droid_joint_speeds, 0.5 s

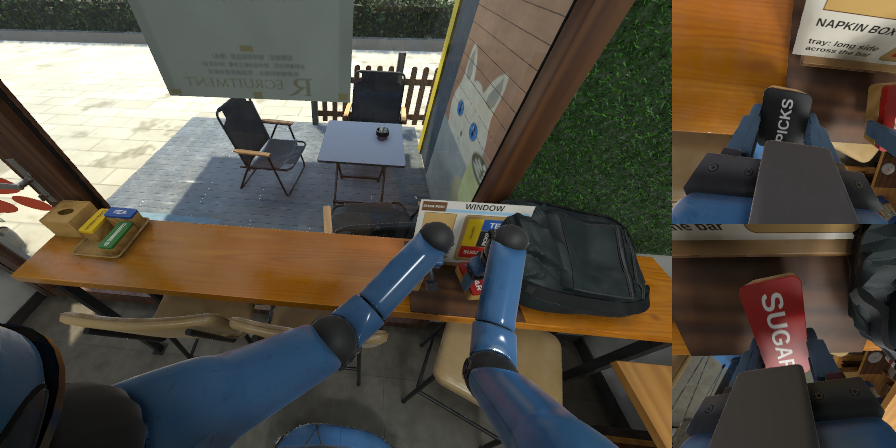R joints 17 27 84 -1 -109 -29, 569 -369 1023, 2 -2 -100, 20 -98 2, 54. L joints -42 41 66 -10 -93 36, 577 -176 1073, 29 -2 -96, -6 -100 0, 56. Torso joints 816. Base. Camera 109 8 1741, 68 8 -73, 12 -99 0

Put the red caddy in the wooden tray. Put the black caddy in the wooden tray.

[-0.45, -0.17, 0.50, 0.00, -0.14, -0.57, 0.53, 0.37, -0.13, 0.47, 0.13, -0.26, -0.57, 0.51, 0.000, 0.000, 0.000, 0.000]
